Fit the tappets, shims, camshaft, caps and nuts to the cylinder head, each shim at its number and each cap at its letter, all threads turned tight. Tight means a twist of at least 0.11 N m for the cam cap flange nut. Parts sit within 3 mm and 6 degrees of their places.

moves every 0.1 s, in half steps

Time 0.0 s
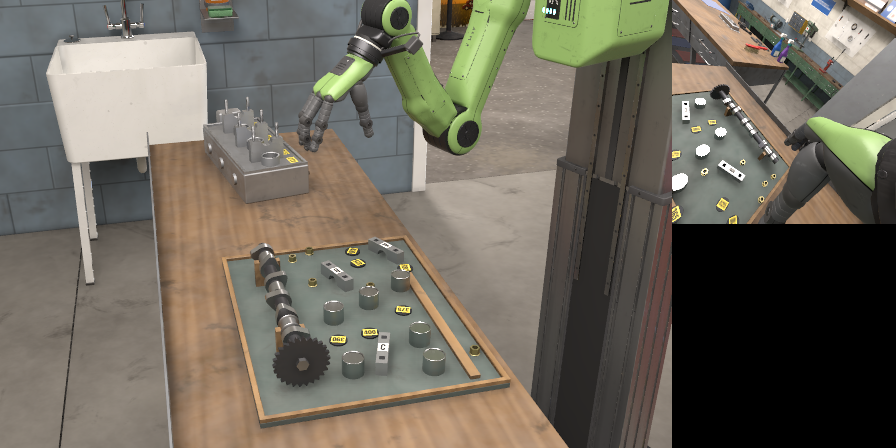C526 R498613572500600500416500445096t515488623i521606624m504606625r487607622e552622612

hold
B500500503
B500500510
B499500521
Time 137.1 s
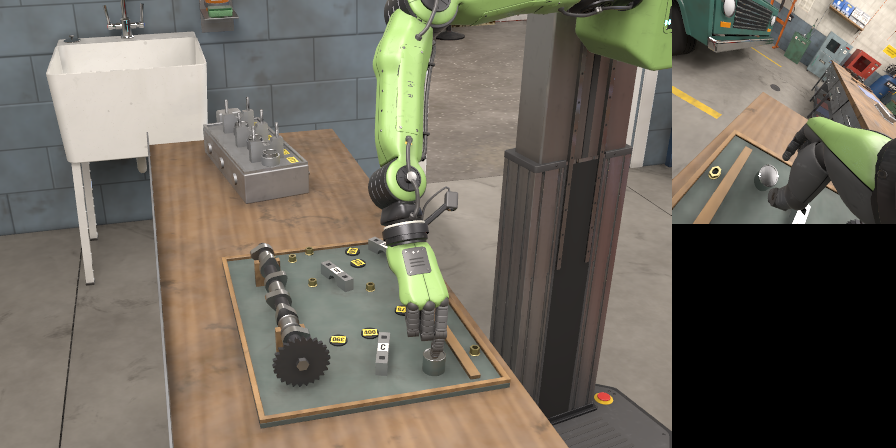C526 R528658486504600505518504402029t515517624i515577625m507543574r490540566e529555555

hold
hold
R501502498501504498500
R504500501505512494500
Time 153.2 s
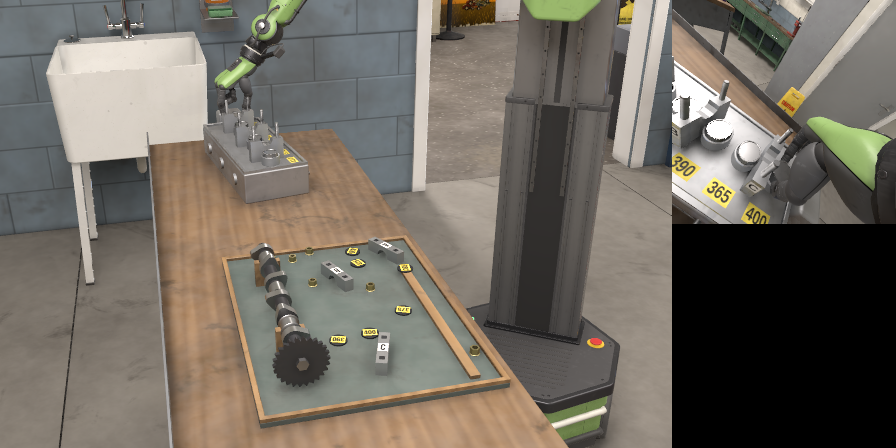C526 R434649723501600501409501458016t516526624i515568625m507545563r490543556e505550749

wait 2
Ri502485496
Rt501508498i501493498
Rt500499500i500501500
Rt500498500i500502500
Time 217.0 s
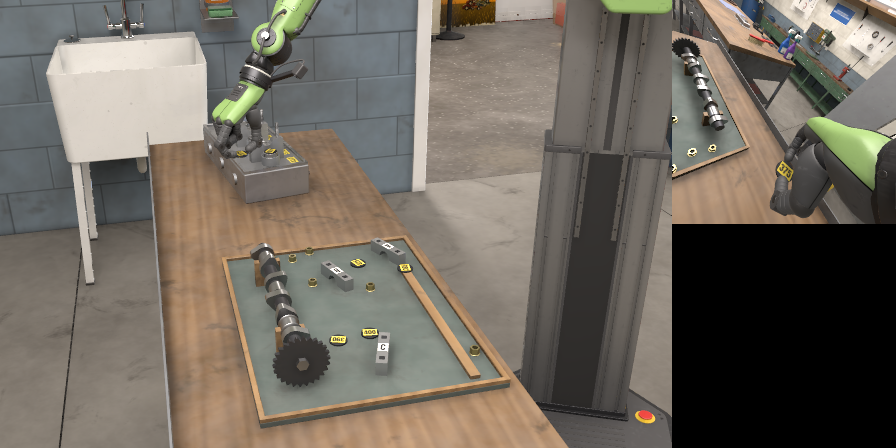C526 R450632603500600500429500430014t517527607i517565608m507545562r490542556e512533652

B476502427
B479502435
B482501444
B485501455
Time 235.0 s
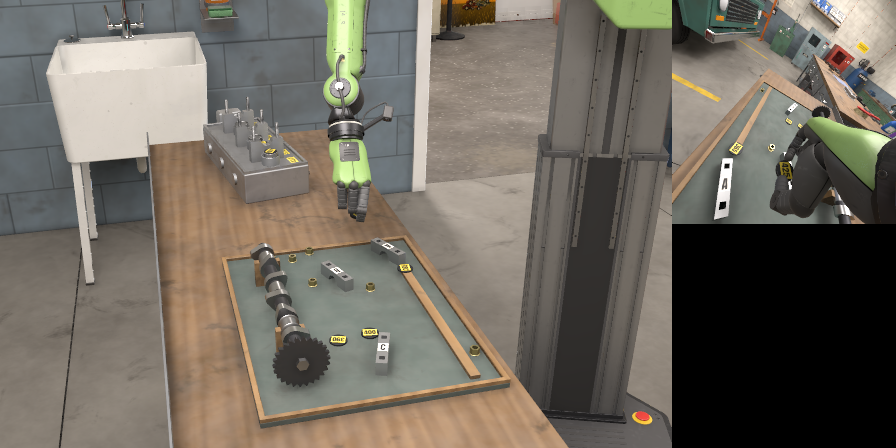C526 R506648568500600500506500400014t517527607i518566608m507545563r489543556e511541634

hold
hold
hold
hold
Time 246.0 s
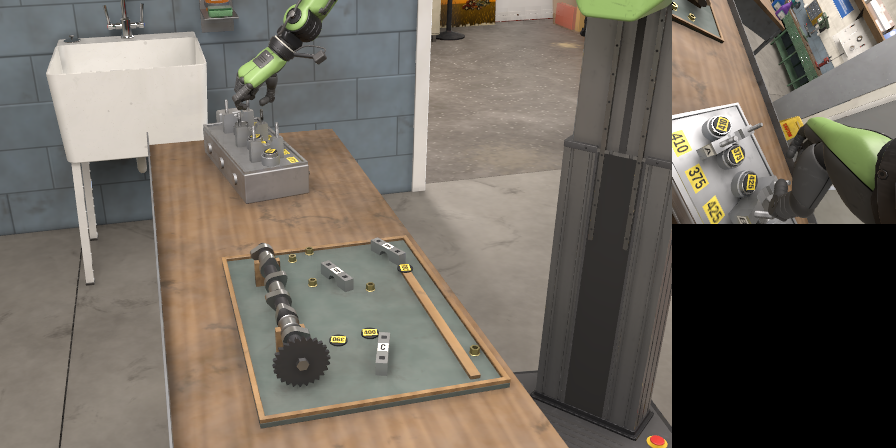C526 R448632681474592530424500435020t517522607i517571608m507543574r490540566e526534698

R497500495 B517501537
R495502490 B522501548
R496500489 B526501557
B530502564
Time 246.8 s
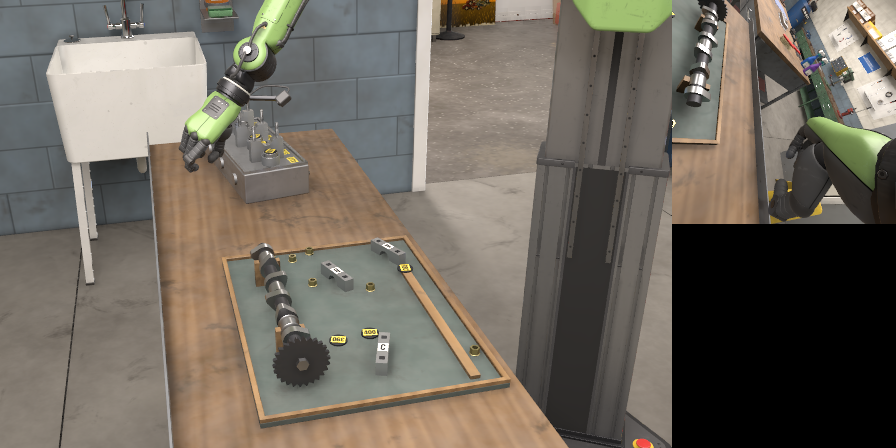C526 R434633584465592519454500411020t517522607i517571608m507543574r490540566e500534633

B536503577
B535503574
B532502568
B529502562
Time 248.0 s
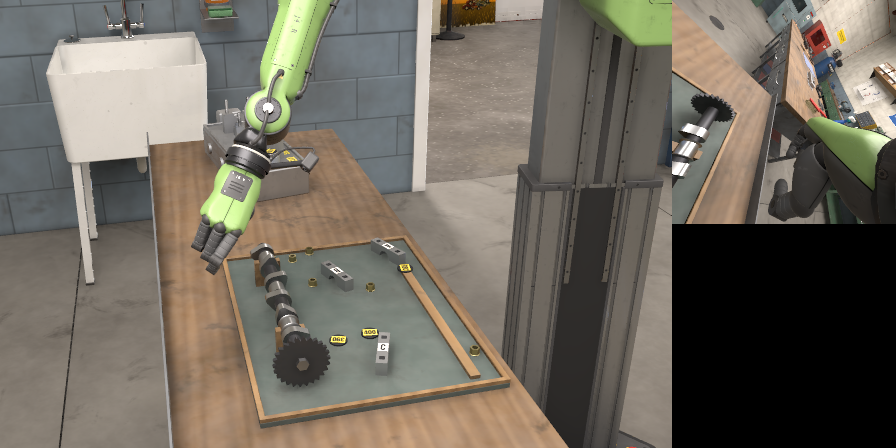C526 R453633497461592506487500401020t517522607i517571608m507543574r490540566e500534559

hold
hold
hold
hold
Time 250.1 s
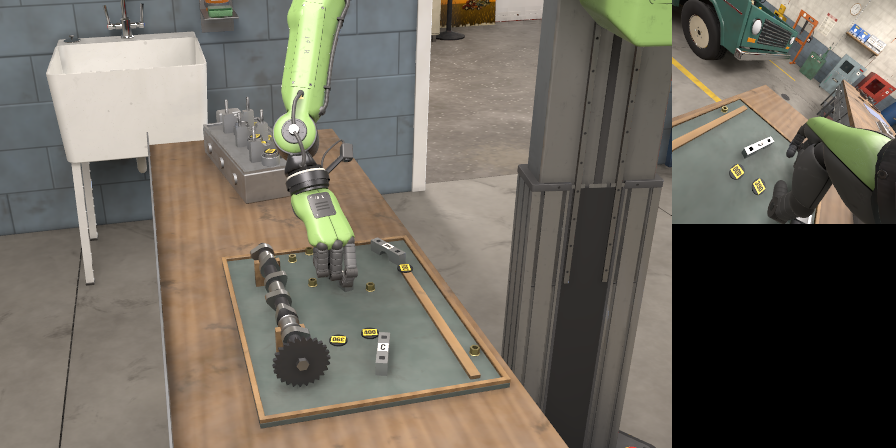C526 R495646508501600501538500407023t517520607i517573608m507543574r490540566e500540569

R501500498500502500500
R502502494500508500500
R505504491500514500500
R504502493500512500500
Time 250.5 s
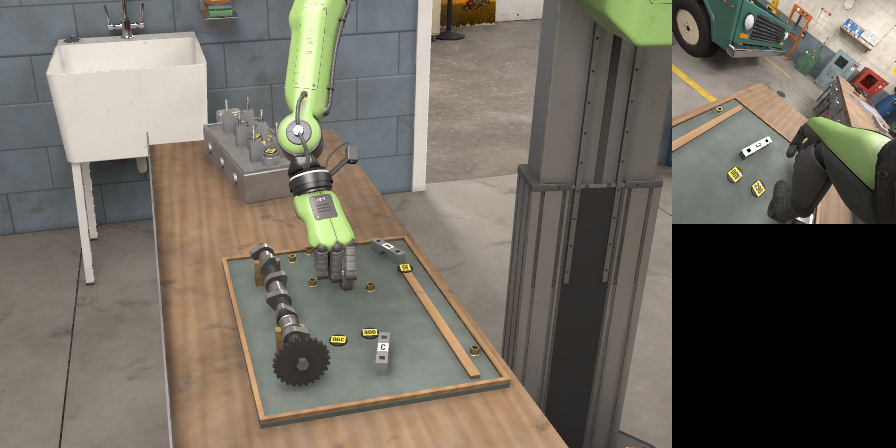C526 R496647507501600501532500405023t517520607i517573608m507543574r490540566e500541569

hold
R501500498
R501500498
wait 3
R500508500e500506500
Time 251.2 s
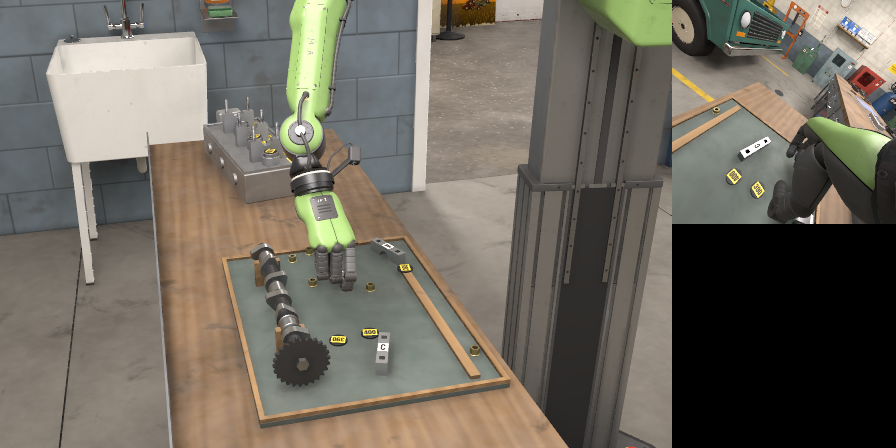C526 R496647506501600501531500405023t517520607i517573608m507543574r490540566e500541569

R500522500e500520500
R500538500e500536500
R498550499e500546503
R500558497e501552508
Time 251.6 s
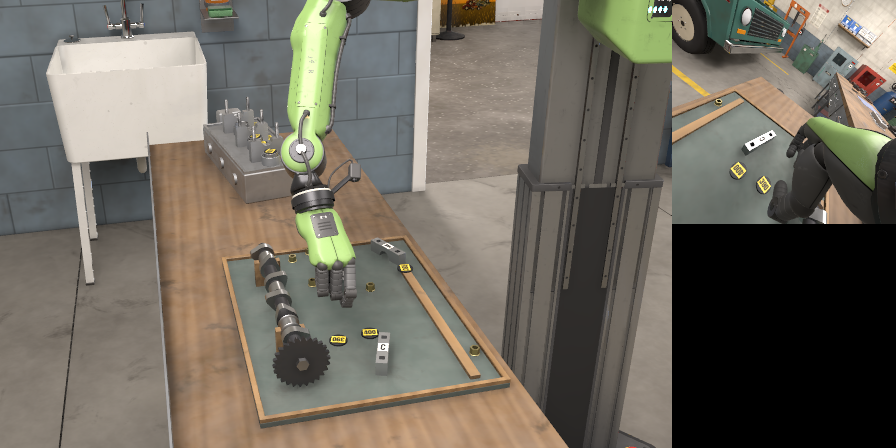C526 R496655506501600500530500405023t517520607i517573608m507543574r490540566e500548569

R500558497500500500500e501552508
R500552497e500546503
R500546497e500542497
R498534496e499534492
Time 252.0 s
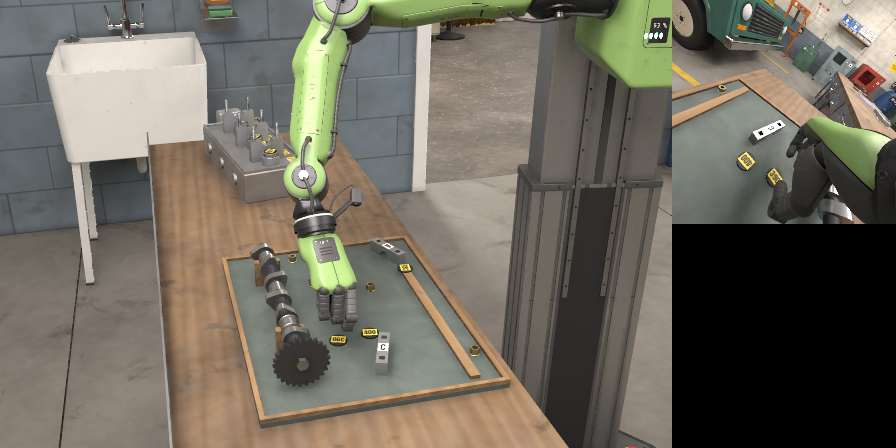C526 R496665507501600500530500405023t517520607i517573608m507543574r490540566e500558570

hold
hold
hold
R503500503
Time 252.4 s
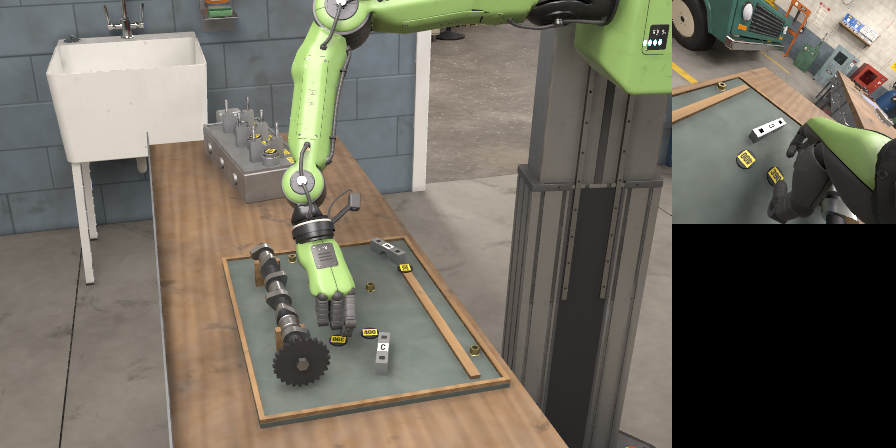C526 R496666506501600500531500405023t517520607i517573608m507543574r490540566e500560569

hold
hold
R500510500e500508497
R501520498e500520497
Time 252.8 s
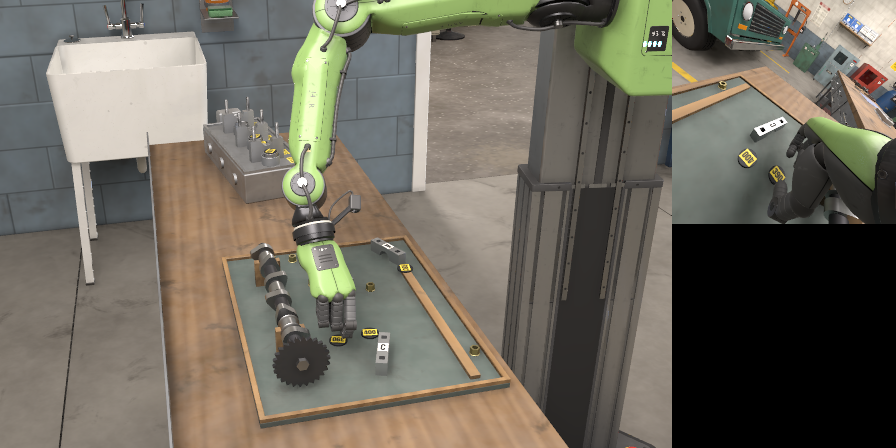C526 R496667506501600501531500405023t517520607i517573608m507543574r490540566e500561569

R501522498e500522497
hold
R500502500
hold
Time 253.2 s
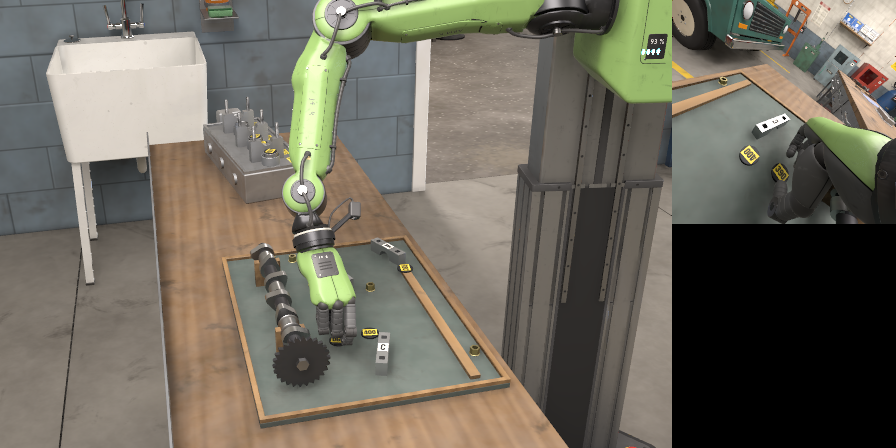C526 R496670506501600501531500405023t517520607i517573608m507543574r490540566e500564569

hold
hold
R500506500500508500500
R500510500502516501500
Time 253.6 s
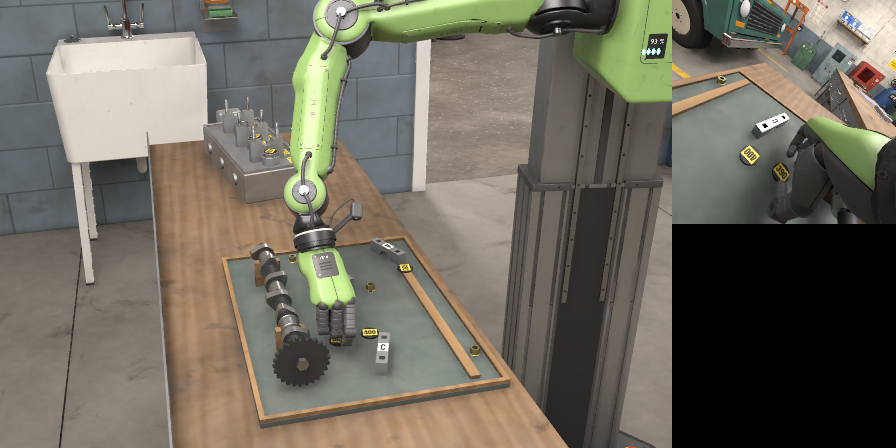C526 R496671506501600501527500404023t517520607i517573608m507543574r490540566e500564570

R500510500502520501500
R500510500500520500500
R501512498499524502500
R500512500499526502500
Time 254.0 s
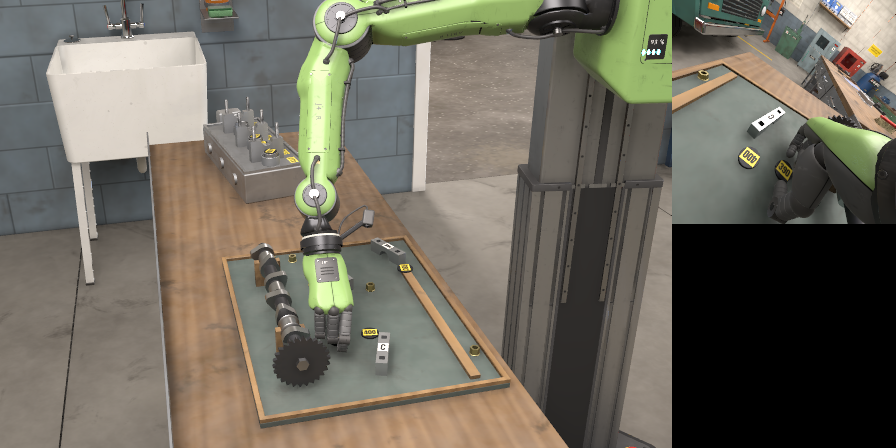C526 R496673506500600500511500401023t517520607i517573608m507543574r490540566e500566572

R502506501499518502500
R502502501
R503500500500502500500
hold
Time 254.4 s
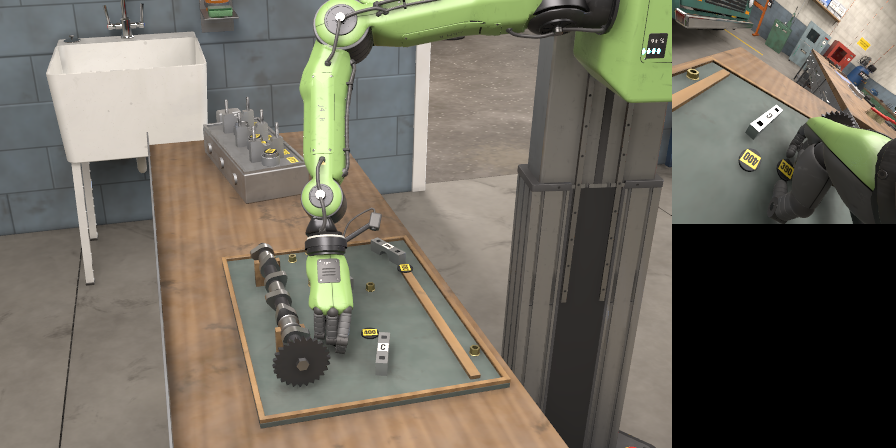C526 R496673506500600500504500400023t517520607i517573608m507543574r490540566e500568574

hold
Rt500505500i500496500
Ri500495500
Ri500495500
Ri501495500
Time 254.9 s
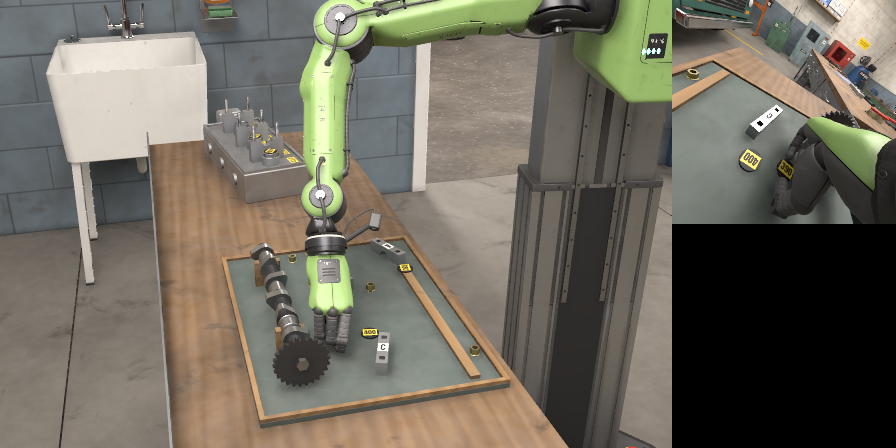C526 R496673506500600500505500400017t517525607i517569608m507543574r490540566e500568574

Rt500501500i500495500
Rt501502500i501495500
Rt501503500i501495500
Rt500500499i500499499
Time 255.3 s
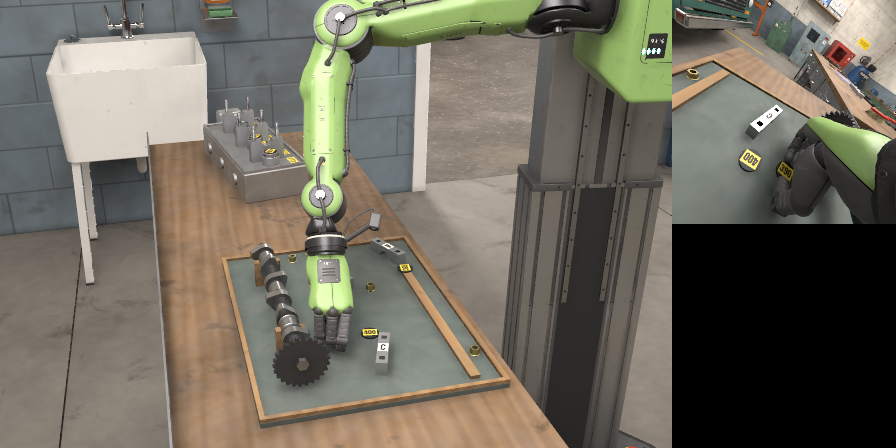C526 R496673506500600500505500400014t517526607i518565608m507543574r490540566e500567574

Rt499502498i500497498m500500499r500500499
Rt500505497i501495497m500500497r500500497
Rt500506498i501494498
R500500500t500506498i501493497m500500497r500500497
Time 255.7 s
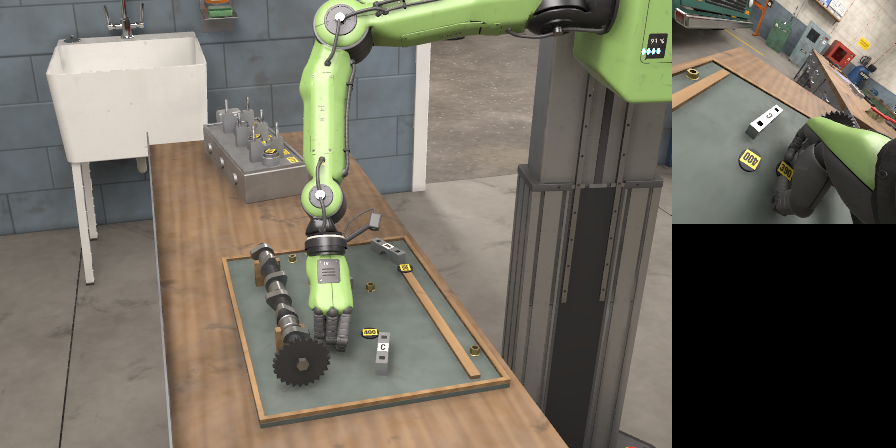C526 R496674506500600500505500400013t517526607i518565608m507544572r490540563e500568574

Ri501492497m500500497r500500497
Rm500500497
Rm500500497r500500497
hold
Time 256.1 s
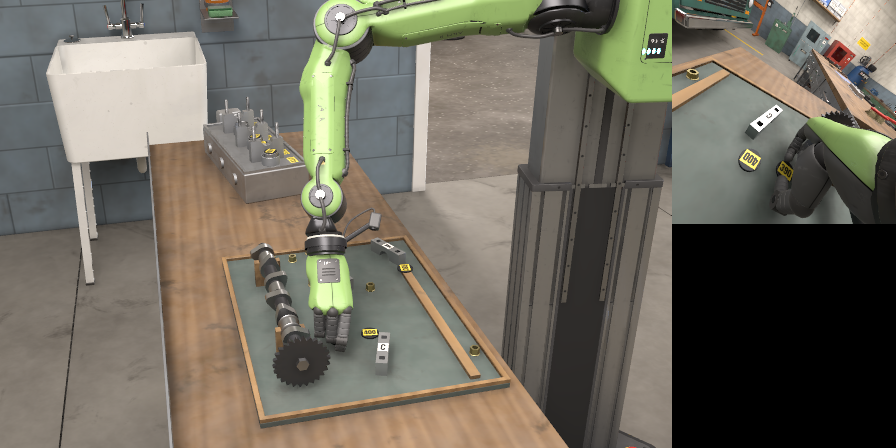C526 R496673506500600500505500400013t517527607i517565608m507544568r490540560e500567574

R500494500m500500497r500501497
R500480500e500480500
R500464500e500466500
R502452501m500501497r500501499e500454497
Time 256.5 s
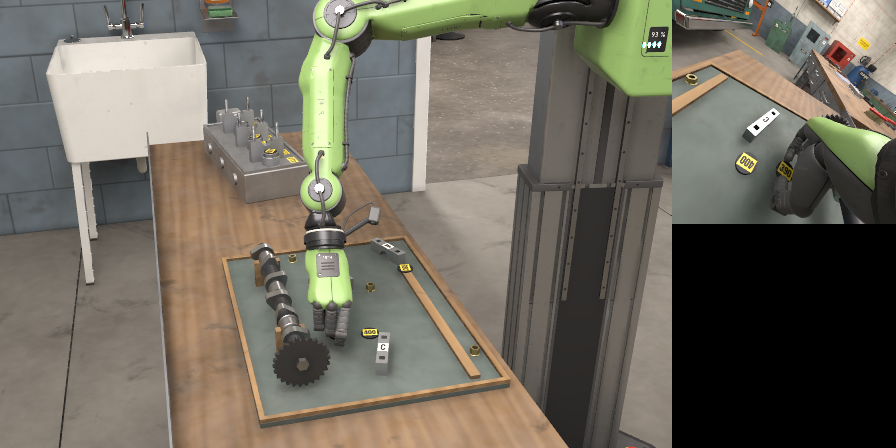C526 R496671506500600500505500400013t517527607i517565608m507544566r490541557e500564573

R502442501e498446490
R502442501e499446489
R502444501r500501499e498450493
R502446504e500452497
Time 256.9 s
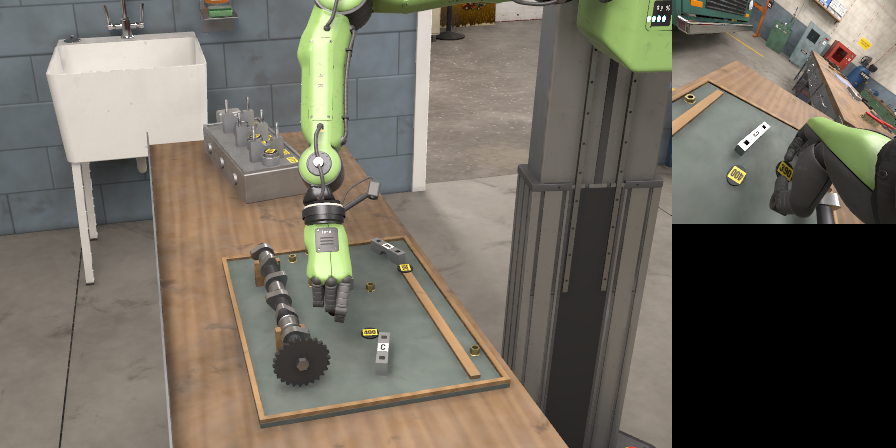C526 R496660506501600501505501400014t517527607i517565608m507545563r490542557e500552572

R502450507e500456500
R502448507e500454500
R502446504e500454497
R502448504e500454500
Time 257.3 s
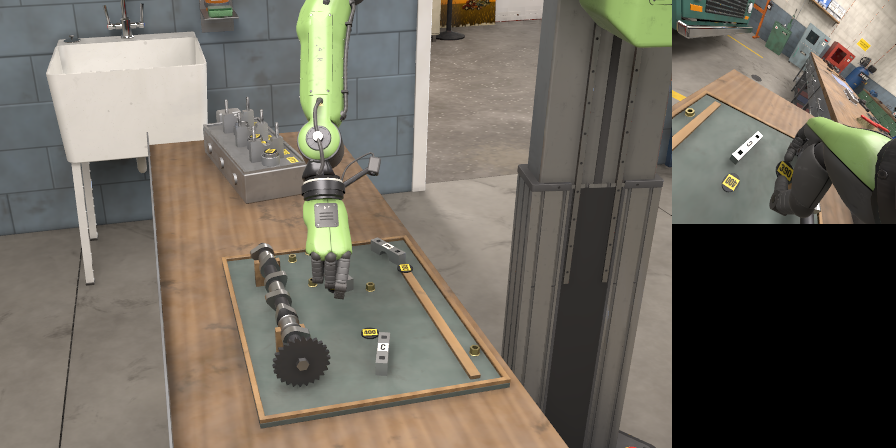C526 R496650506501600501505501400014t517527607i517565608m507545563r490543556e500542572

R502452504e500458503
R502458504e502462510
R502470504e501474508
hold
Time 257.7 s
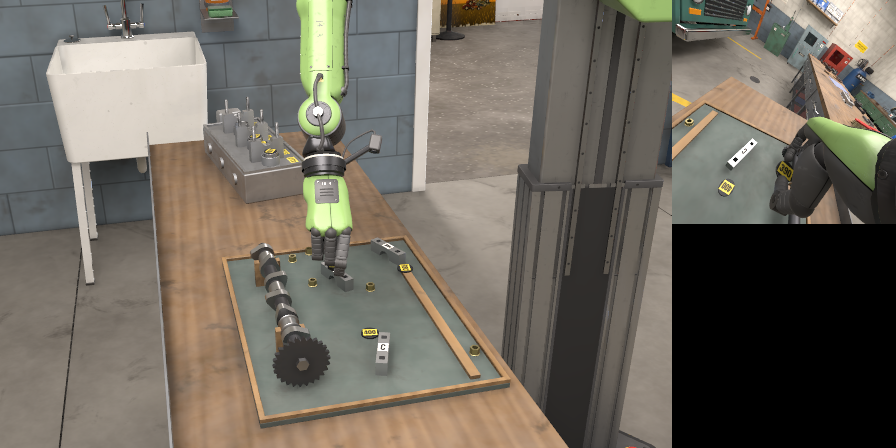C526 R496640506500600500505500400014t517527607i517565608m507545563r490543556e500534574

hold
hold
hold
hold
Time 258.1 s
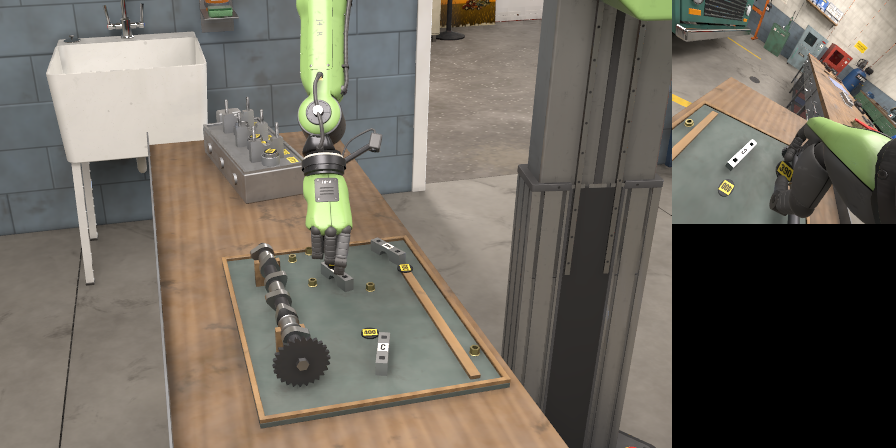C526 R496640506500600500505500400014t517527607i517565608m507545563r490543556e500534574

R500498500
R487500502500504500500
R464504508500516500500
R429508518500532500500
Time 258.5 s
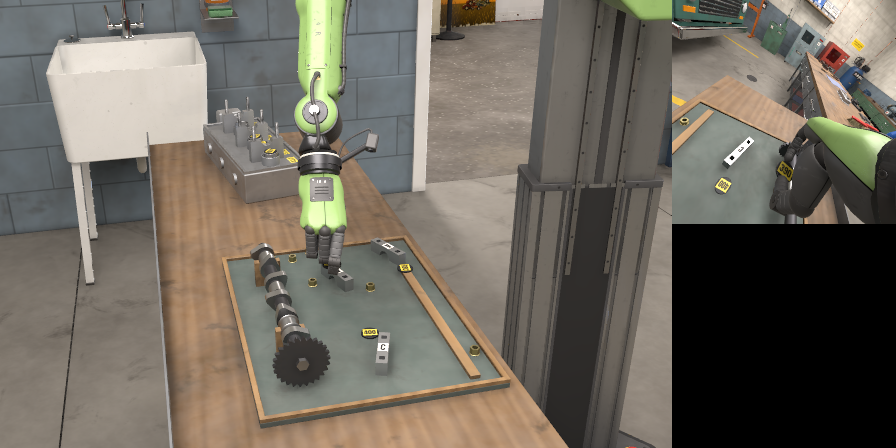C526 R493641507500600500500500400014t517527607i517565608m507545563r490543556e500535574

R396504529500546500500
R370496538500556500500
R359486545500562500500
R363476549502562501500
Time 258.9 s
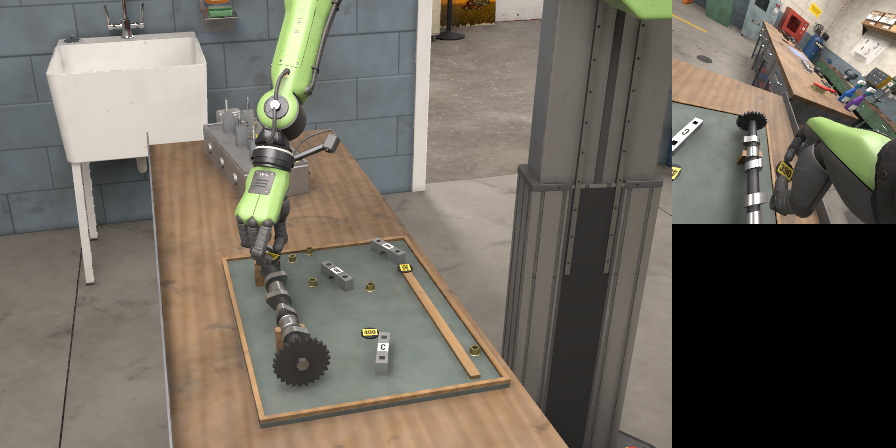C526 R467640515501600500462500407014t517527607i517565608m507545563r490543556e500536576

R380468544502554501500
R402466537500544503500
R430470529499534502500
R456478517499522502500
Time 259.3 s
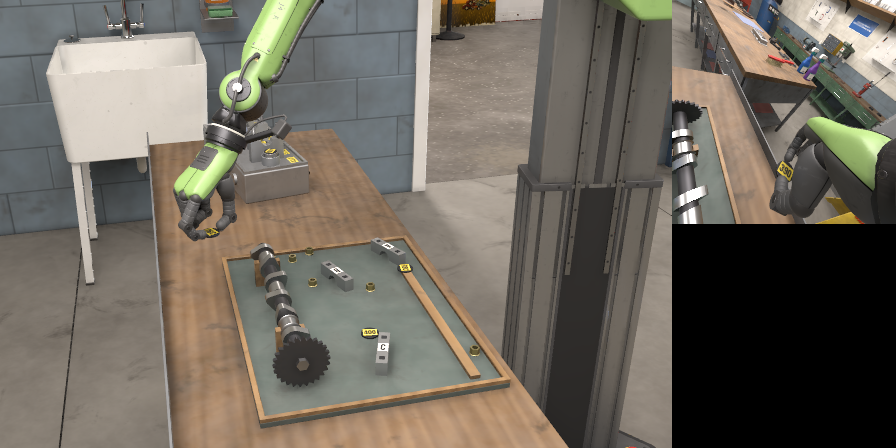C526 R447634522500600500436500424014t517527607i517565608m507545563r490543556e500533573

R479490509502510501500
hold
hold
R501498498
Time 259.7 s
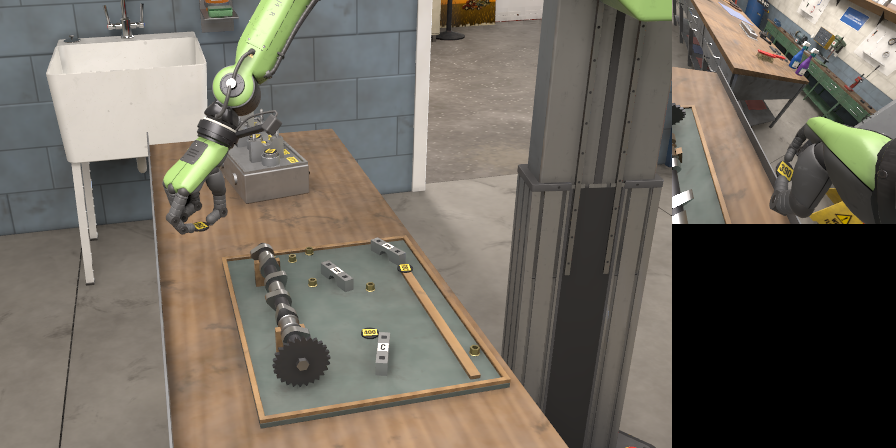C526 R443632524500600500430500428014t517527607i517565608m507545563r490543556e500532572

hold
B498500499
B492500497
B483500493
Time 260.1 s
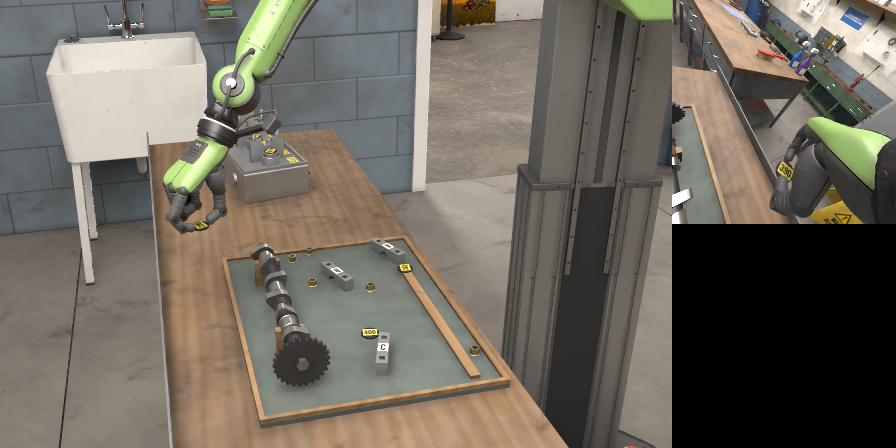C526 R443632525500600501430501428014t517527607i517565608m507545563r490543556e499532573

B473500490
B464500486
B457501483
B450501480
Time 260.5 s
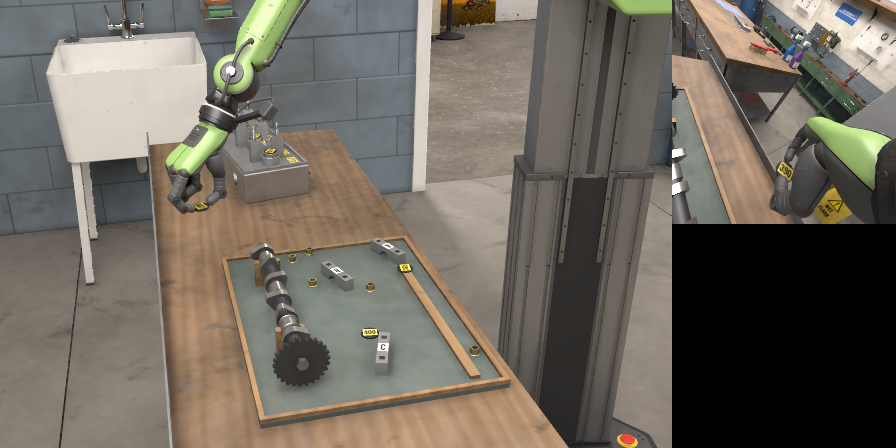C526 R440632547500600501427501431014t517527607i517565608m507545563r490543556e498532592

B444501479
R500498503 B438501478
B434502474
B431502473
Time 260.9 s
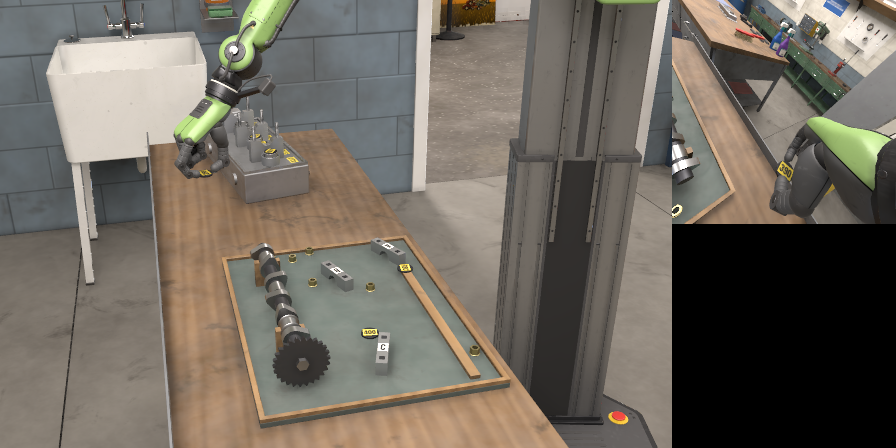C526 R436632585500600501423501436014t517527607i517565608m507545563r490543556e498532627

B429502473
R503498500 B428502474
B429502473
B431502474
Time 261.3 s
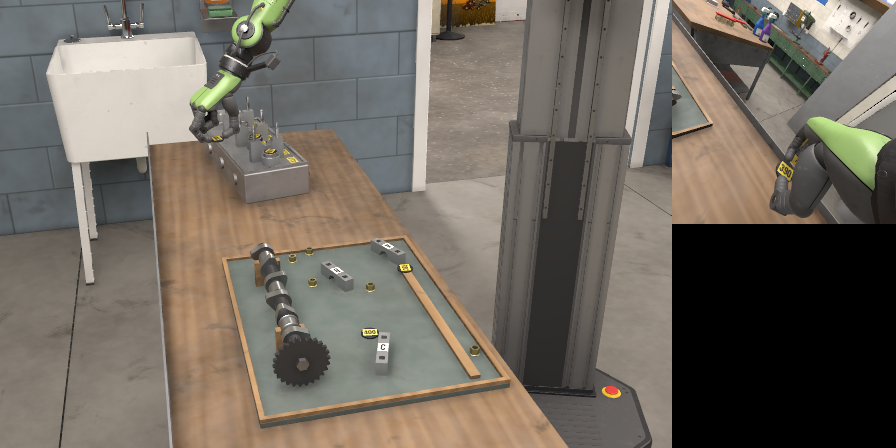C526 R436632632500600500418500443014t517527607i517565608m507545563r490543556e501532668

B435501476
B438501477
B444501478
B450501480
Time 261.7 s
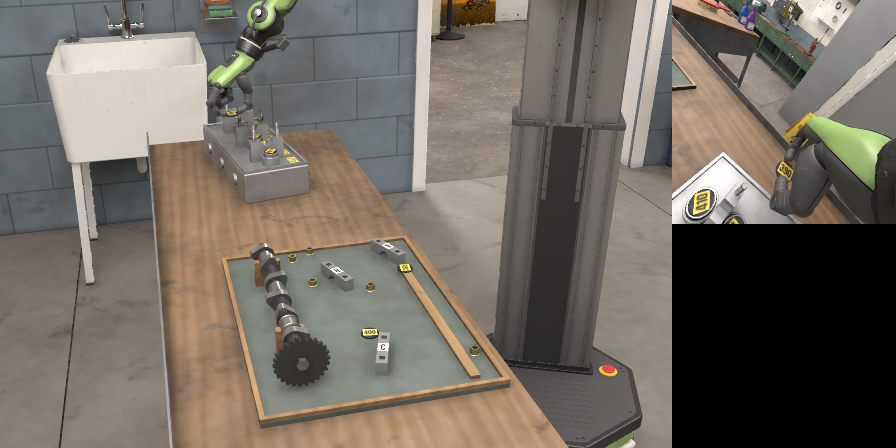C526 R439632671500600500414500449014t517527607i517565608m507545563r490543556e507532702

B457501484
Rt499506497 B465501487
R501500493 B474500490
R501500493 B483500494
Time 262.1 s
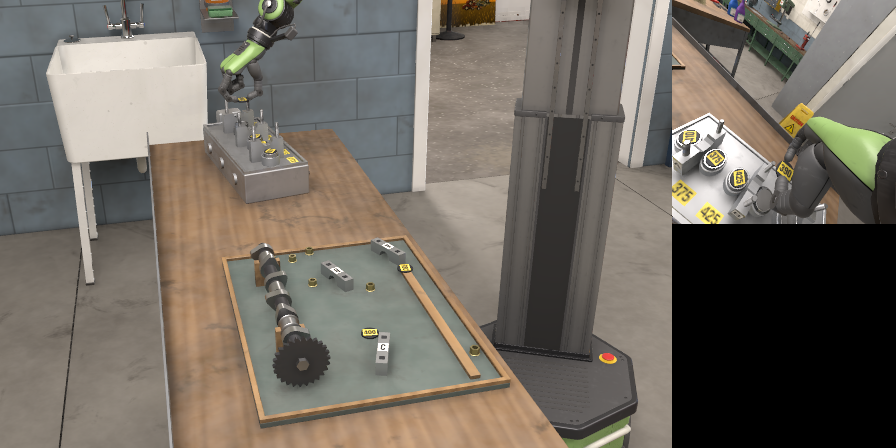C526 R442632695500600500412500452014t517527607i517565608m507545563r490543556e511532723

hold
hold
hold
hold
